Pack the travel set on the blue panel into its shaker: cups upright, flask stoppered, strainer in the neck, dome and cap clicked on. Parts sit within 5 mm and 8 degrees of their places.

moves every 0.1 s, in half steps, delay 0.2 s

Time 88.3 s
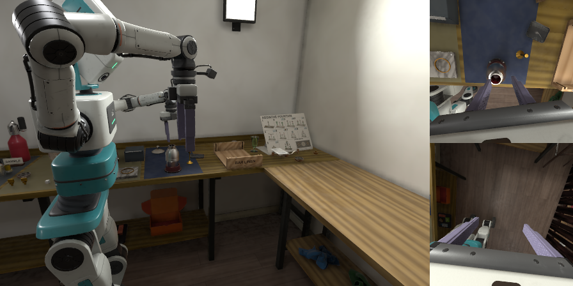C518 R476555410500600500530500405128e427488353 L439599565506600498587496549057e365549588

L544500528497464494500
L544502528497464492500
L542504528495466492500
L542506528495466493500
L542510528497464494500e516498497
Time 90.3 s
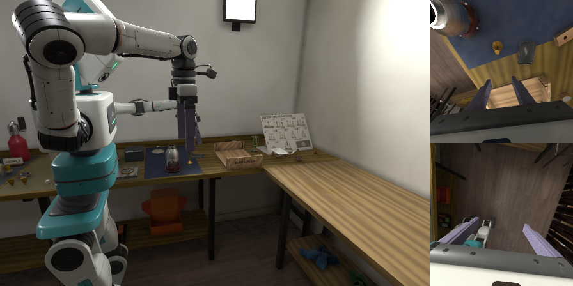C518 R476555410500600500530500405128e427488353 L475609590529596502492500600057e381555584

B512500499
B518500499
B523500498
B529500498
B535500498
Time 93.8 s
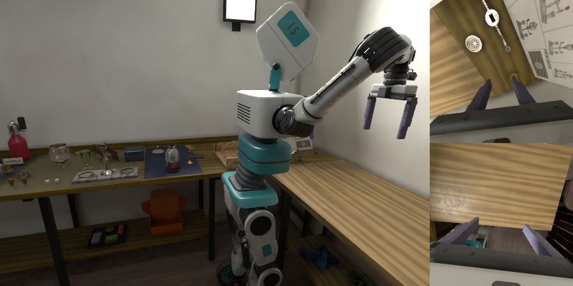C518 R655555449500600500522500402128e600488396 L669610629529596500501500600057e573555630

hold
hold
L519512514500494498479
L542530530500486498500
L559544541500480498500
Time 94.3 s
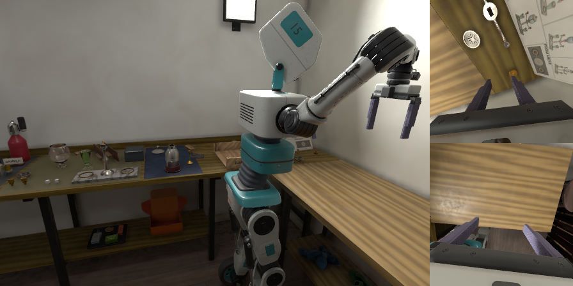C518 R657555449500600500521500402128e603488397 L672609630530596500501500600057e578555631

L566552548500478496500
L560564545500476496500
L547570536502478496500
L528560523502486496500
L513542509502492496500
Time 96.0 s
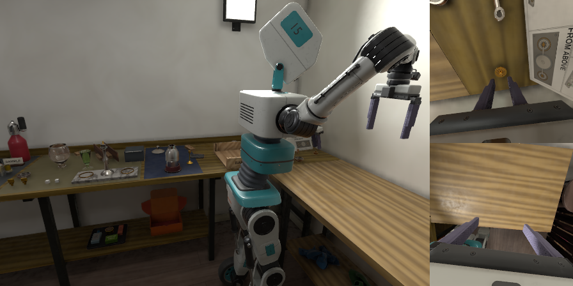C518 R657555449500600500521500402128e603488397 L690634643532594508476500597036e596563618

L498518500
hold
hold
L500500500500500500464
hold
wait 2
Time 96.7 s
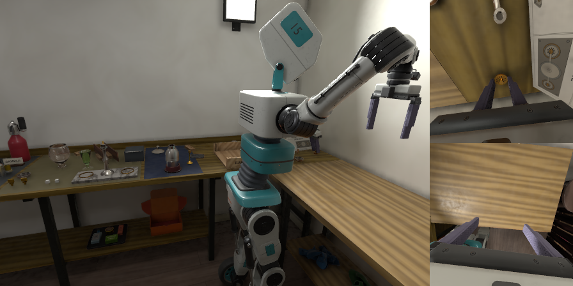C518 R657555449500600500521500402128e603488397 L689641643532594508476500597036e595566618

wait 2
L500500500
hold
L500498500
L500484500
L500464500
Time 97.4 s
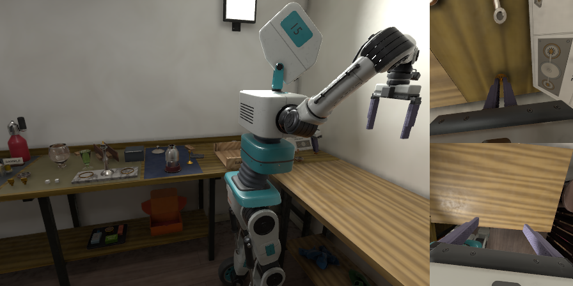C518 R657555449500600500521500402128e603488397 L689641643532594508476500597011e595566618

L498438498
L493418493
L481406484
L468408473
L455416462
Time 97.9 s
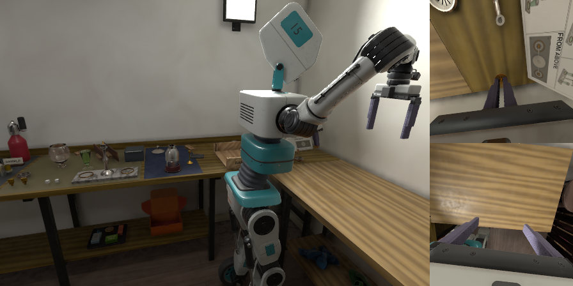C518 R657555449500600500521500402128e603488397 L688625642532594508476500597011e593561622

L444426453498500502500
L437436444
L431444440
L429452438
L427458437
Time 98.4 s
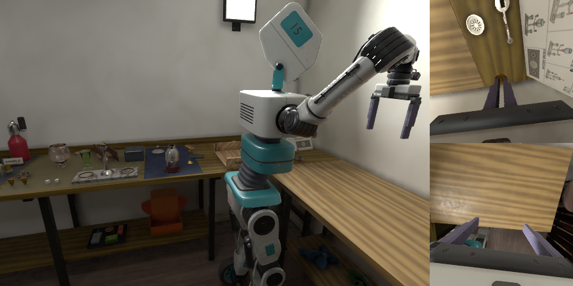C518 R657555449500600500521500402128e603488397 L673604630533594508476500597011e579554631

L425458437
L429460440
L442466449
L457476462
L476488478
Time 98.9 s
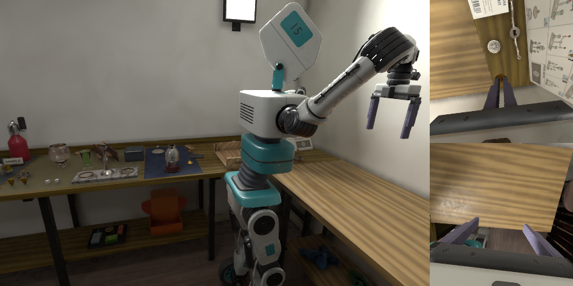C518 R657555449500600500521500402128e603488397 L653592612532594508476500597011e565549636

hold
hold
hold
hold
B498500500
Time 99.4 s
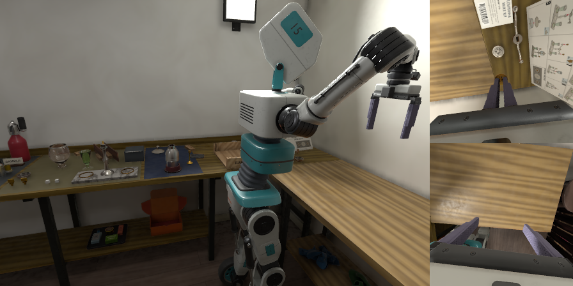C518 R657555449500600500521500402128e603488397 L650590609532595508476500597011e564549636

B492500500
B485500501
B479500502
B474500502
B469500502
B464500502
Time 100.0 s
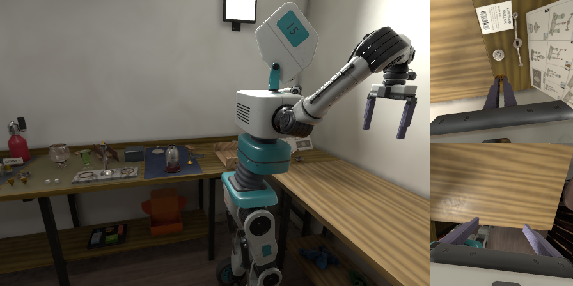C518 R652555449500600500522500402128e598488396 L644590609532595508476500597011e558549635

B458500502
B453500502
B449500503
B446500504
B442500504
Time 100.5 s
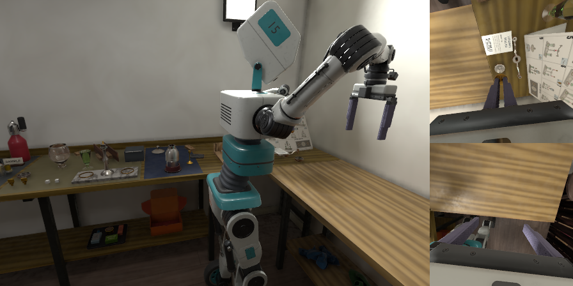C518 R629555444500600500523500403128e573488391 L619590604532595508475500597011e530549629

B438499503
B435499503
B433500504
B431500505
B429500505
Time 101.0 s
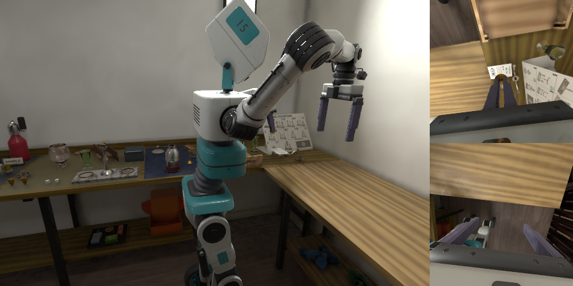C518 R600555438500600500524500403128e547488385 L588590598532595508474500596011e502549623

B428500504
B428500504
B428499504
B428499504
B429500504
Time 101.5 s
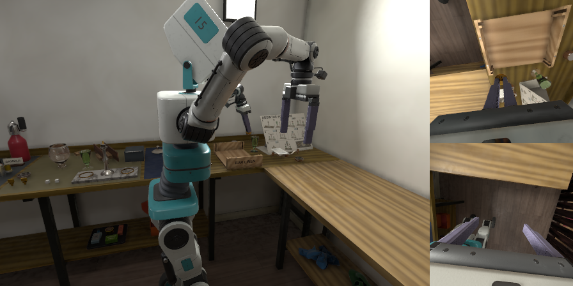C518 R562555431500600500525500403128e511488376 L548590590531594509472500596011e461549613

B431500504
B432500504
B434500504
B437500504
B441499504
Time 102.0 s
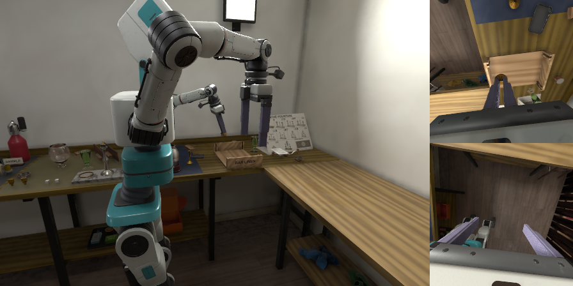C518 R522555422500600500527500404128e468488365 L505590581531595509470500596011e414549601

B444499504
B448500503
B452500503
B457500502
B462500502
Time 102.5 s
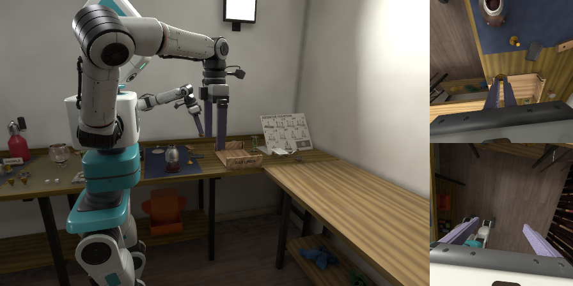C518 R495555415500600500528500404128e445488359 L476590574531594510469500595011e388549594

B467500502
B472500502
B478500501
B484500501
B490500501
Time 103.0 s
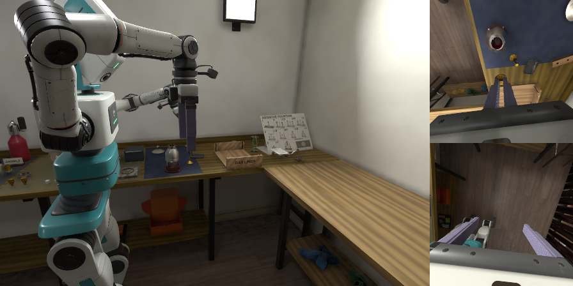C518 R474555410500600500529500404128e424488353 L454590569531594510468500595011e365549588

B495500500
hold
hold
hold
hold
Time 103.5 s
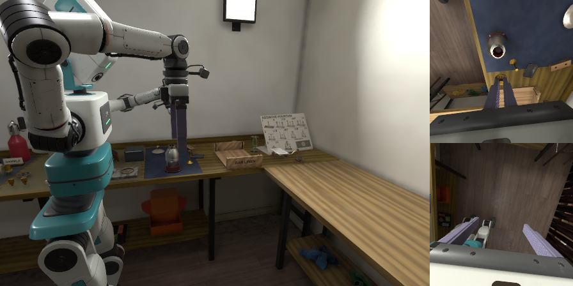C518 R471555409500600500529500404128e421488352 L450590568531594510468500595011e363549587

hold
L477504492
L451510484
L435516480
L433520480
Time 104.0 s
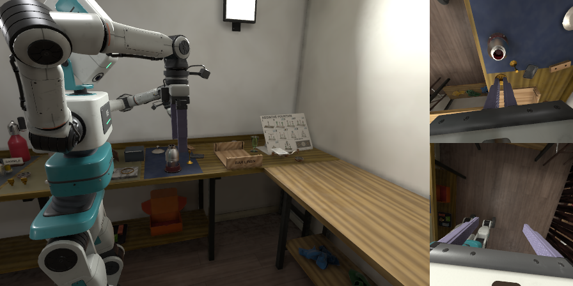C518 R471555409500600500529500404128e422488352 L445591566531594510468500595011e358548588

L455524486
L481526492
L494520497
L498512500
hold
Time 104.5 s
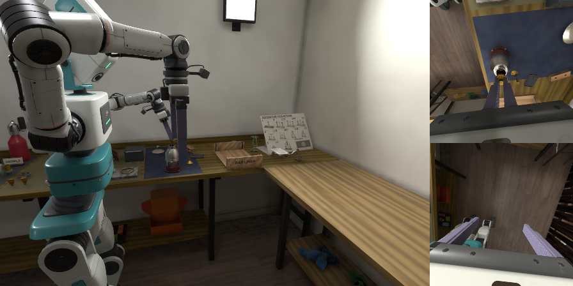C518 R471555409500600500529500404128e421488352 L435597563531595510468500595011e347547587

L500502500
hold
hold
hold
L500514502
L500528502
